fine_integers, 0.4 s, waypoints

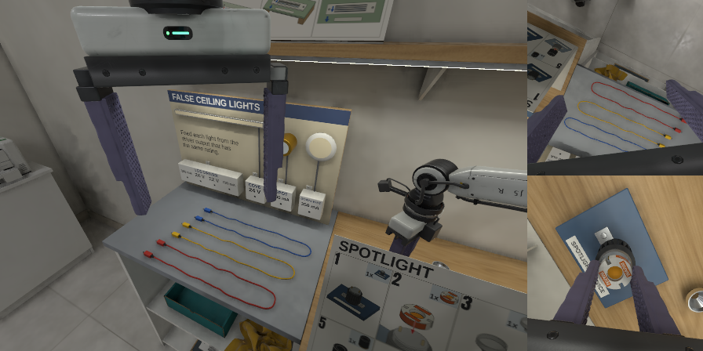R 482 -412 98, 0 0 -100, 37 -93 0, 41. L 372 13 444, 0 0 -100, 0 100 0, 128. Base. Camera 158 -14 595, 84 -14 -52, -16 -99 0
48189,-41166,9806,30805,5947,1,4093,37177,1325,44433,8,-31410,-8,12800,0,0,0

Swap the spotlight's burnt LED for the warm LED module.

48210,-41138,8753,30795,5951,12,6394,37185,1323,44430,6,-31410,-9,12800,-7,3,0
